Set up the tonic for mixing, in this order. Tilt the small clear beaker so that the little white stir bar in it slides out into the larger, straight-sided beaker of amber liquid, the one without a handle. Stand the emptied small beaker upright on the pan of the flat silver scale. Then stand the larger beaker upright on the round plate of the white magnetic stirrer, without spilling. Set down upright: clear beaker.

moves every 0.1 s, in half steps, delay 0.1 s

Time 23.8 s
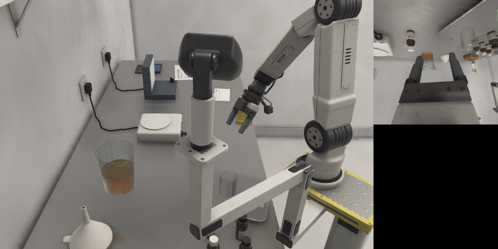C532 R537650485452583473549500413053

R532504587505558488500
R531506583503558489495
R533506582501558489500
R532508580499560490496
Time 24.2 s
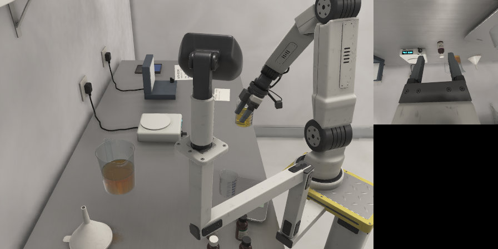C532 R545651506453588498504500400048

R534508578499560490500
R535510575497560490497
R535510573497560490500
R532512570495558491496
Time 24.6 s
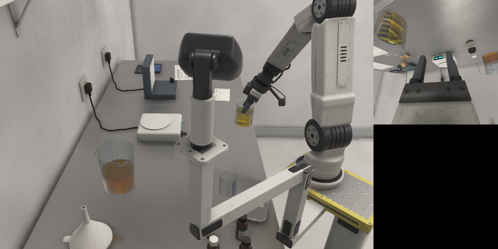C532 R551653520461591514466500406041

R529512560496552493500
R523512548496542495497
R516512529497528497500
R508512512497518497500
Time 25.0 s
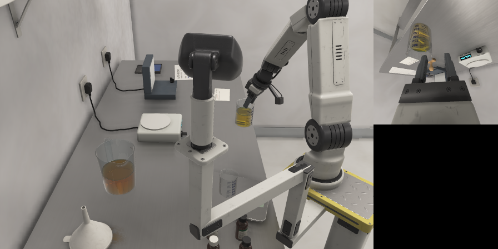C532 R557655533473593524434500425034

R503508503
hold
hold
hold
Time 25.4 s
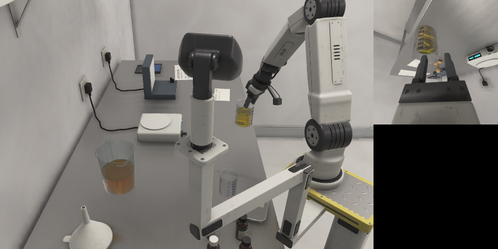C532 R558657535476594525428500430034

R493504506
R487512512
R479526522
R475536530500500500497
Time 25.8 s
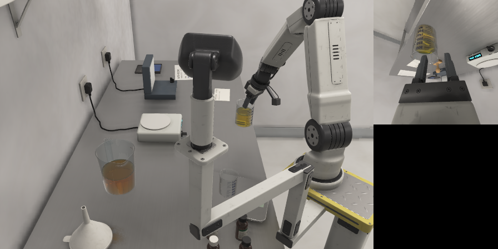C532 R557658536476594524429500430034

R473546528
R475550523500500500490
R484540517
R492526510
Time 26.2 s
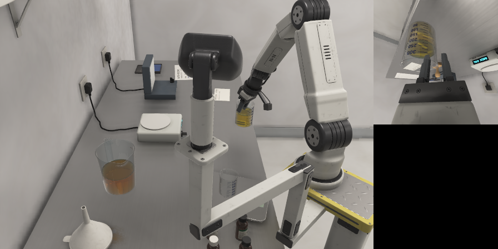C532 R552667542476594524429500430021

R497512505
R498504501
hold
R500500500500500500479
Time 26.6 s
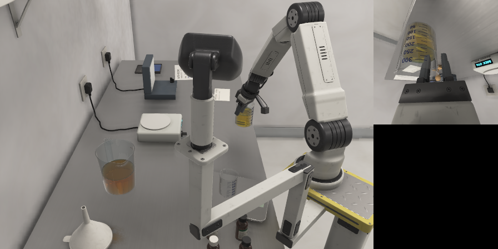C532 R551671543476594524429500430021

hold
hold
hold
hold
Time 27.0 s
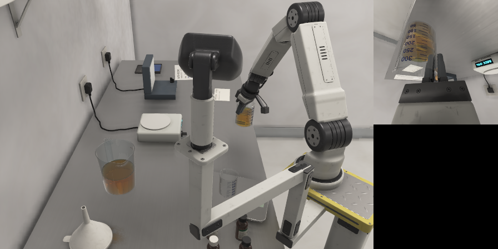C532 R551671543477594525429501430006

hold
R499502498
hold
R499498498
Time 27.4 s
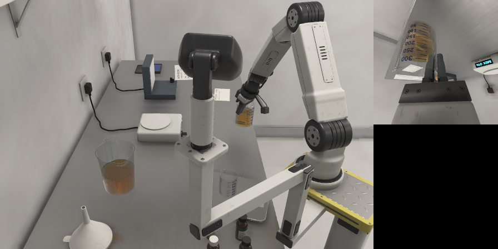C532 R551671543477594525429501430006

R499492498
R500480500
R499464502
R499456502
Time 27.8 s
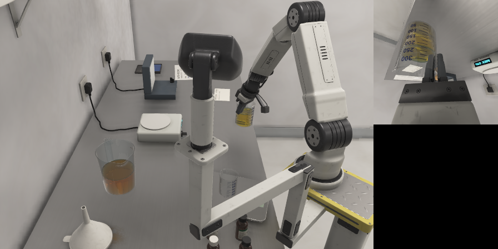C532 R551668543476594524429500430006

R498456501
R498466501
R496476501
hold
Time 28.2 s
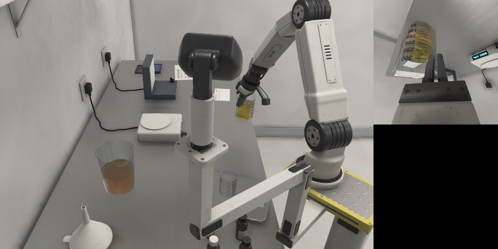C532 R550661543476594524429500430006

R500494500
R500498500
hold
hold
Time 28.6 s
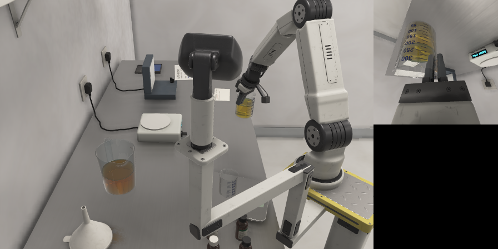C532 R550660543476594524429500430006

R493494498502498499500
R484488496502496499500
R469482494500494500500
R454478492500492500500
